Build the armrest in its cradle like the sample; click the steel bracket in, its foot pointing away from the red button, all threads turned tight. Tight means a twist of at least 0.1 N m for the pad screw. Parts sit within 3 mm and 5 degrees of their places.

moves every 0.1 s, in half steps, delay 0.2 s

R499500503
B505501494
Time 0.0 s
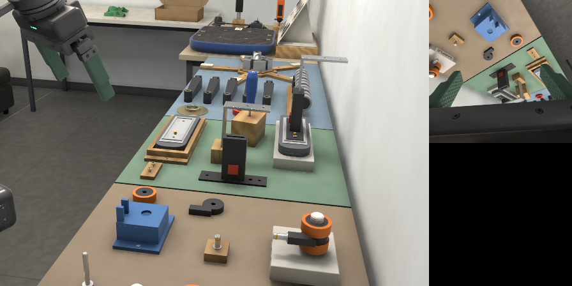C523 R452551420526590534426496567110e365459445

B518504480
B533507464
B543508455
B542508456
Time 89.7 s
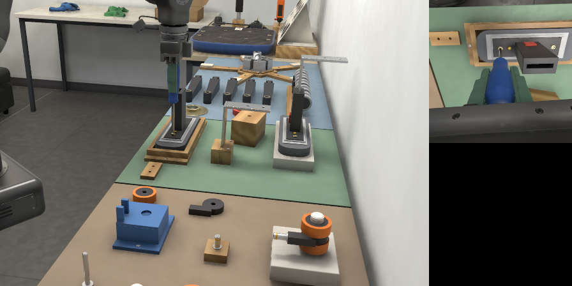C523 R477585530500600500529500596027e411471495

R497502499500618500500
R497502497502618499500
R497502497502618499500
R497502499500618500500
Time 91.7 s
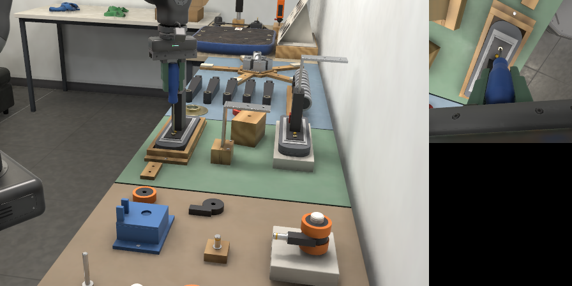C523 R476585531500600501404500473027e411471495

hold
R499494496500496500500
R497488497500484500500
R497488499497448499500
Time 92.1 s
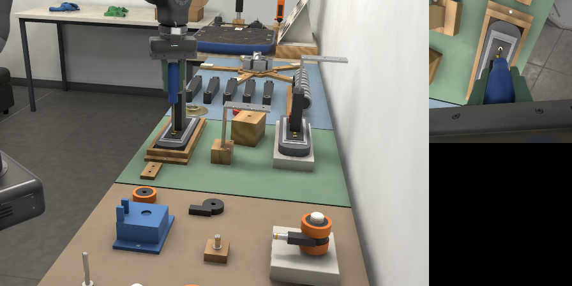C523 R476585531500600501403500474027e411471495

R497494499497410499500
R497498499500390500500
R499498496500386500500
R499498496500386500500
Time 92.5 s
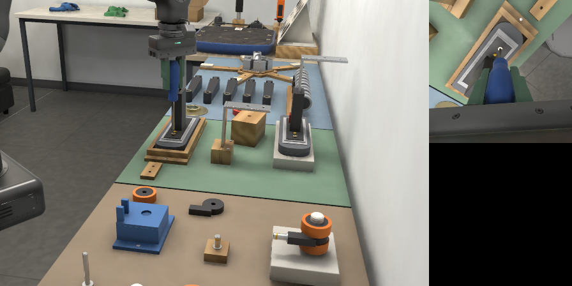C523 R476584530500600500433500426027e410471494

R499498496500386500500
R499498496500386500500
R499498498500386500500
R499498498500386500500
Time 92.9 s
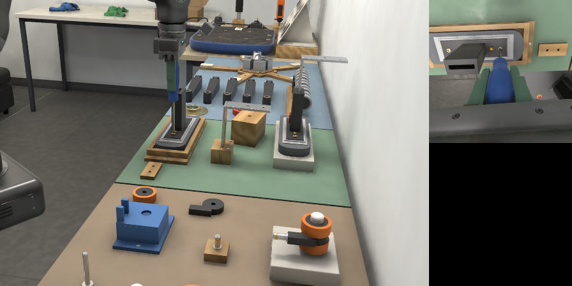C523 R476584530500600500511500401027e410470494

R499498498500386500500
R499498498500384500500
R499498498500384500500
R499498498499386498500
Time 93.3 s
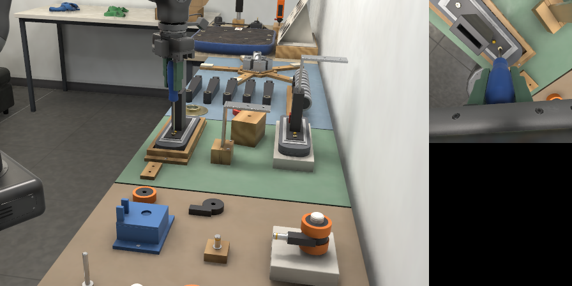C523 R476584530500600500582500443027e410470494

R499498498499386498500
R498498501500386500500
R500498500500386500500
R500498500500386500500
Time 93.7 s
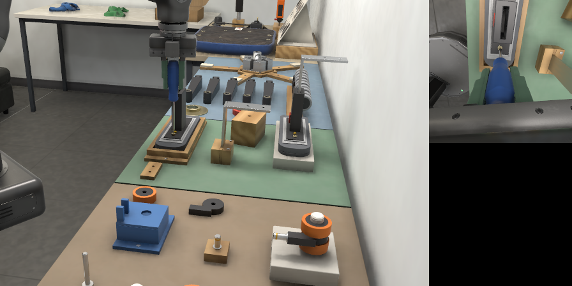C523 R477584530500600500597500524027e410471494

R500498500500386500500
R498498501500386500500
R498498501500386500500
R498498501500384500500
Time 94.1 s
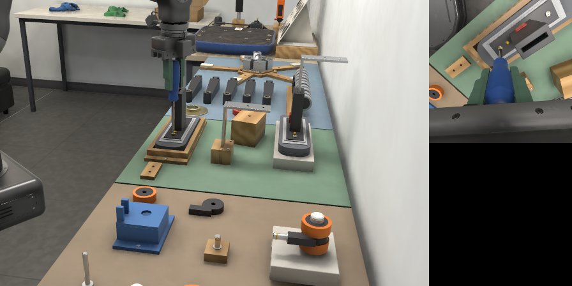C523 R477583530500600500547500588027e411471494

R498500501500392500500
R497506499502432499500
R497512499502484499500
R499510496500544500500
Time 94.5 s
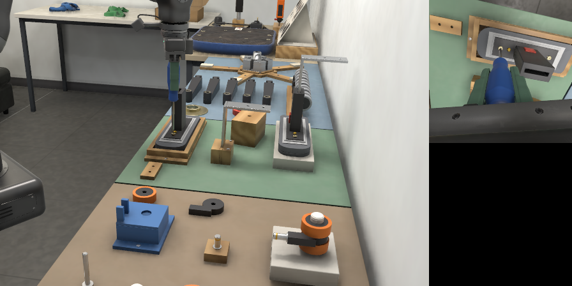C523 R477584530500600500477500597027e411471495

R497504499500590500500
R499504496500612500500
R497504497500618500500
R497502497500618500500
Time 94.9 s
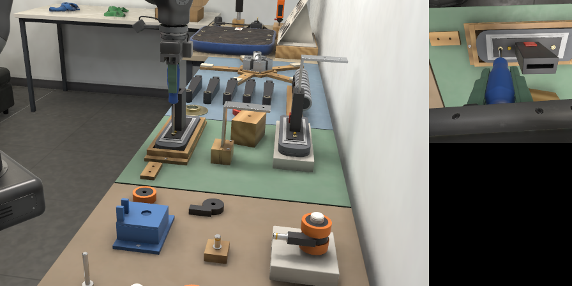C523 R477585530500600500529500596027e411471495

R497502499500616500500
R499502498501618502500
R497502499500618500500
R497504499500618500500
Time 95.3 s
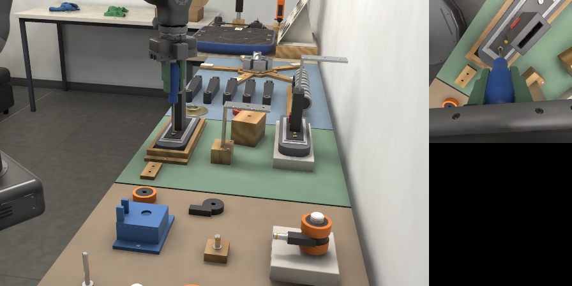C523 R477585530500600500592500540027e411471495

R497504499500618500500
R497504499500618500500
R497504499500616500500
R497504499500616500500
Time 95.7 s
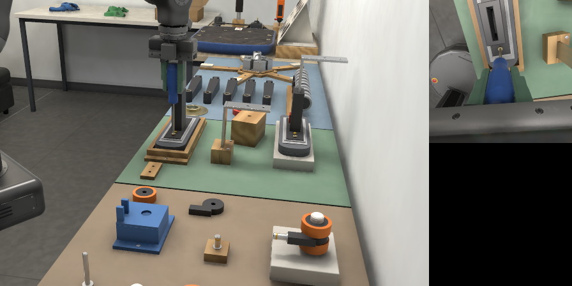C523 R476585530500600500590500457027e411471495

R497502499500618500500
R498504501500618500500
R498504501500618500500
R498504501500618500500
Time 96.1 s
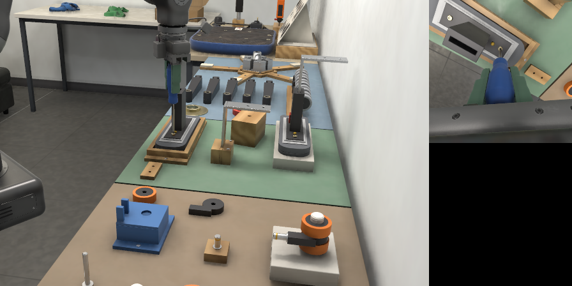C523 R476585530500600500527500404027e411471495

R500504500500618500500
R500504500500618500500
R500502500500618500500
R499504498499616498500
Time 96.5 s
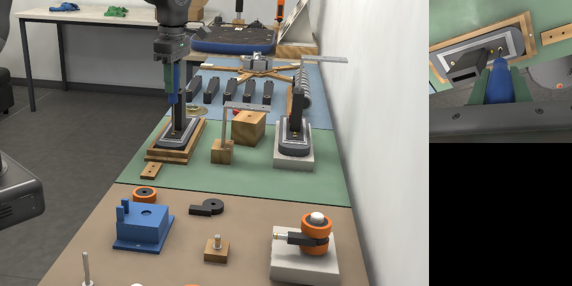C523 R476585530500600501444500417027e411471495

R499504498500608500500
R499502498498570501500
R499502498498528501500
hold
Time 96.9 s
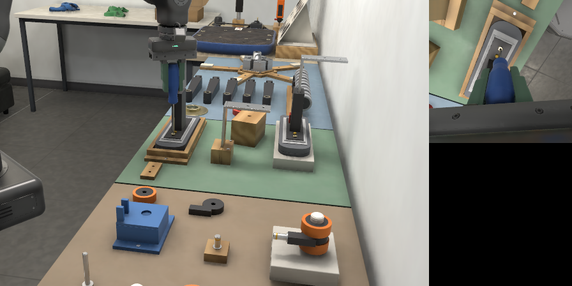C523 R476585531500600501404500473027e411471495

hold
R499494498500496500500
R499488498498486501500
R497488499498448501500
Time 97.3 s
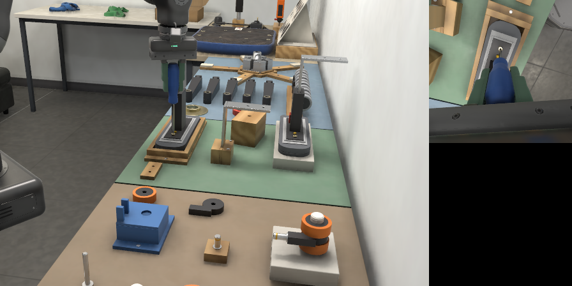C523 R476585531500600501403500474027e411471495

R497494497500408500500
R497498497502390499500
R497498497500386500500
R497498497500386500500
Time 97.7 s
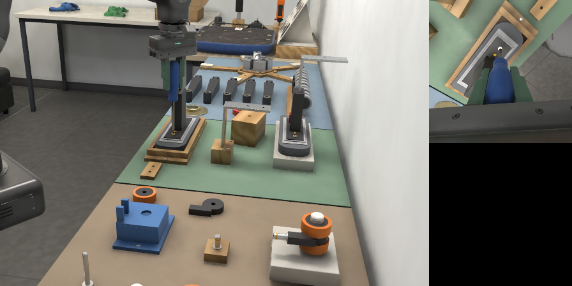C523 R476584530500600500433500426027e410471494

R499498498500386500500
R499498498500386500500
R499498498500386500500
R499498496500386500500
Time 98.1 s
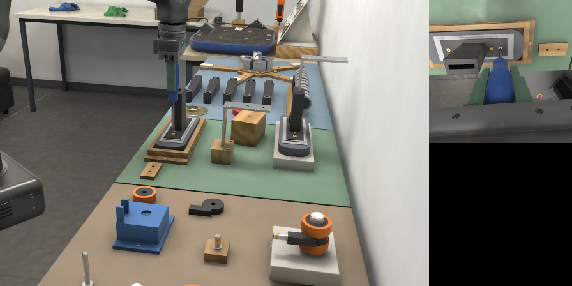C523 R476584530500600500511500401027e410471494

R499498496500386500500
R499498498500386500500
R500498500499386498500
R499498498499386498500
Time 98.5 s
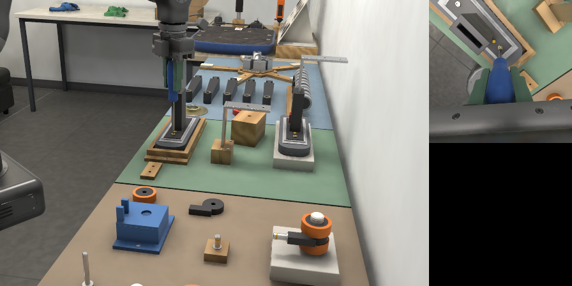C523 R476584530500600500582500442027e410471494

R499498498500384500500
R502498499500384500500
R500498500500386500500
R500498500500386500500
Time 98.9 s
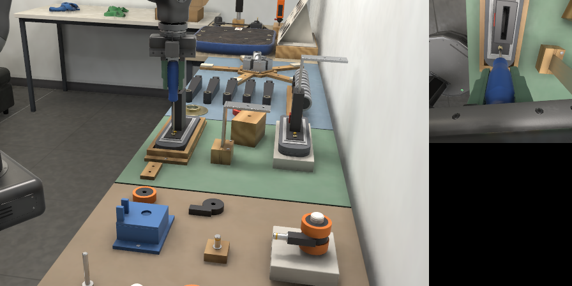C523 R477584530500600500597500524027e410471494

R498498501500386500500
R498500501500386500500
R497498499500386500500
R497498499500386500500
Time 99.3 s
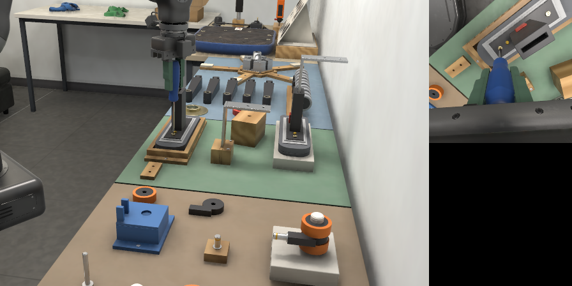C523 R477584530500600500546500589027e411471495

R498500501500394500500
R498506501500432500500
R499512498500482500500
R499510496502544499500
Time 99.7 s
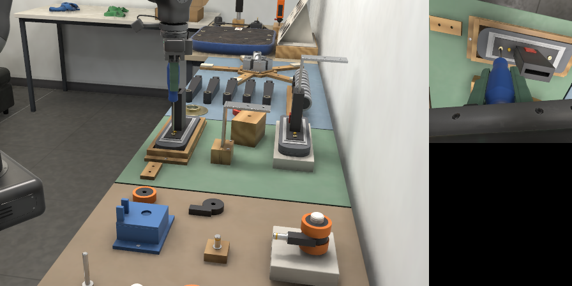C523 R477584530500600500478500597027e411471495

R499504496500590500500
R499504498500612500500
R497504499500616500500
R497504499500618500500
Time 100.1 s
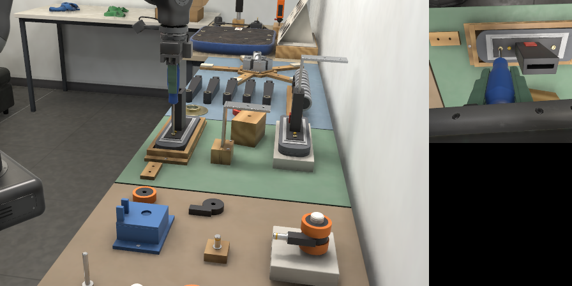C523 R477585530500600500529500596027e411471495

R497504499500618500500
R497504499500618500500
R497504497500618500500
R497504499502618499500
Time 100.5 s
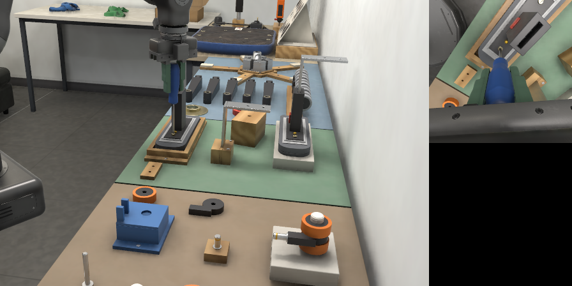C523 R477585530500600500592500540027e411471495

R497504499500618500500
R497504499500618500500
R497504499500618500500
R497504499500618500500
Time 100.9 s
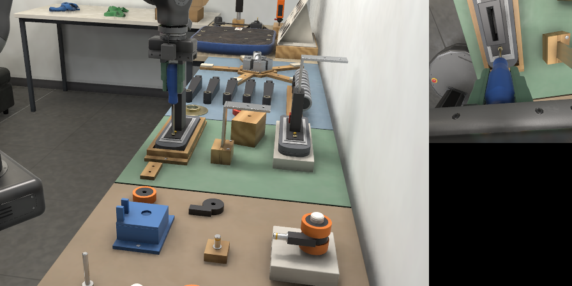C523 R476585530500600500590500457027e411471495

R498504501500616500500
R498504501500616500500
R498504501500618500500
R500504500500618500500
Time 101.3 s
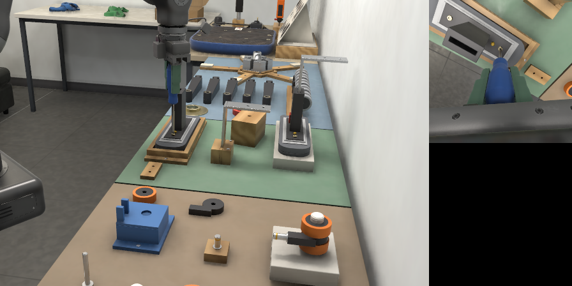C523 R476585530500600500527500404027e411471495

R500504500500618500500
R500504500500618500500
R499504498499618498500
R499504498499618498500
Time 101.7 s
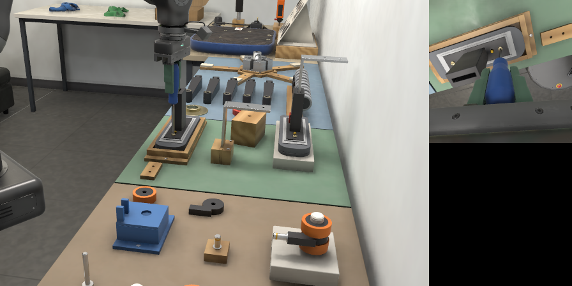C523 R476585530500600500445500417027e411471495

R499504498500610500500
R499504498498570501500
hold
R497504499498506501500
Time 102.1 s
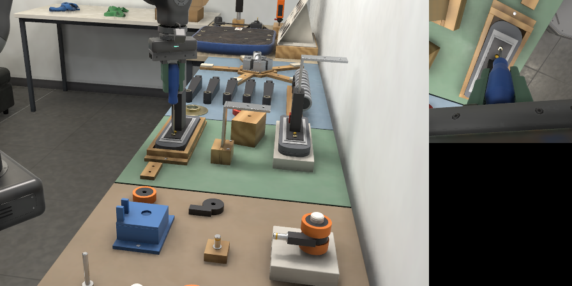C523 R476585531500600501404500473027e411471495

hold
hold
R499494498500496500500
R499488496500486500500
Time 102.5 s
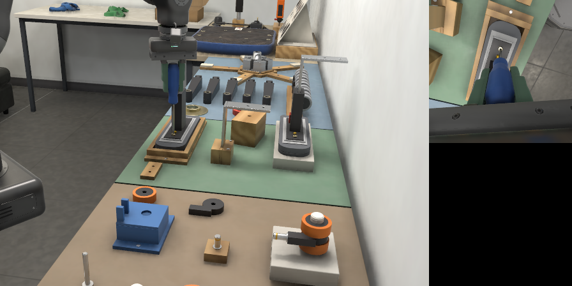C523 R476585531500600500403500475027e411471495

R497488497500448500500
R497494499500408500500
R497498499500390500500
R497498497500386500500
